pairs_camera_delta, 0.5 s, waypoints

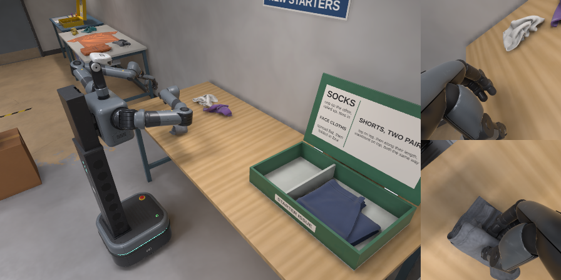R -202 -109 1980, 51 86 -5, -44 31 84, 5, tips 18 39 122, 25 61 124, 6 61 124, -13 57 121. L -440 -380 2196, 6 83 56, -74 42 -53, 47, tips 16 -15 124, 26 -78 125, 6 -78 124, -15 -78 121. Base. Camera 1076, -6 -83 -56

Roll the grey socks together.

R: position x=-20 y=+10 z=+25 rotation rx=-7.6 ry=-2.2 rz=-10.6 grip=-5 thumb thumb_x=+5 thumb_y=+35 thumb_z=-20 index index_x=-2 index_y=-22 index_z=-10 middle middle_x=+0 middle_y=-12 middle_z=-6 ring ring_x=+0 ring_y=-1 ring_z=-1 | L: position x=+0 y=+0 z=+0 rotation rx=-0.1 ry=+0.3 rz=+0.2 grip=+1 thumb thumb_x=+0 thumb_y=+0 thumb_z=+0 index index_x=+0 index_y=+0 index_z=+0 middle middle_x=+0 middle_y=+0 middle_z=+0 ring ring_x=+0 ring_y=+0 ring_z=+0 | base forward=+0 left=+0 turn_left=+0.0
